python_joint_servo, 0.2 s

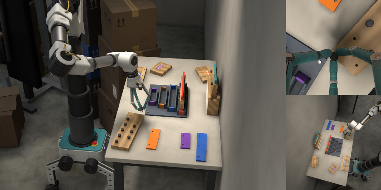R joints 47 75 -81 130 47 -67 -118, 443 -332 84, 23 -1 -97, -97 -1 -23, 10, tips 0 -9 199, 10 5 199, -12 7 199. Torso joints 522. Base. Camera 669 -2069 1381, -10 82 -57, 99 13 0
arm.servo_j([0.825, 1.303, -1.410, 2.265, 0.827, -1.178, -2.051])
arm.gripper.move(0.010)
arm.move_thumb(0.000, -0.009, 0.199)
arm.move_index(0.010, 0.005, 0.199)
arm.move_middle(-0.012, 0.007, 0.199)
torso.move(0.522)
base.move(0.000, 0.000, 0.000)

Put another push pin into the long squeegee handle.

arm.servo_j([0.669, 1.223, -1.454, 2.349, 0.238, -1.150, -1.730])
arm.gripper.move(0.000)
arm.move_thumb(0.000, 0.003, 0.195)
arm.move_index(-0.008, -0.003, 0.192)
arm.move_middle(0.006, -0.004, 0.192)
